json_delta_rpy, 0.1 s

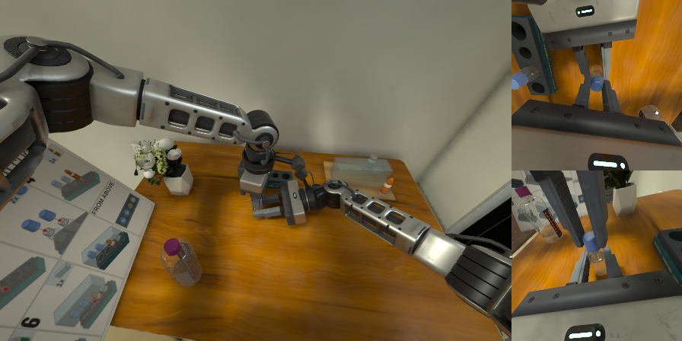R 447 20 37, -9 96 -26, 100 10 0, 26. L 447 19 80, 0 0 -100, -97 25 0, 21. Base. Camera 121 5 506, 71 4 -70, 6 -100 0

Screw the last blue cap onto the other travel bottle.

{"right": {"grip": 0.00}, "left": {"rotation": {"roll": -0.2, "pitch": -0.1, "yaw": -11.2}, "grip": 0.00}}
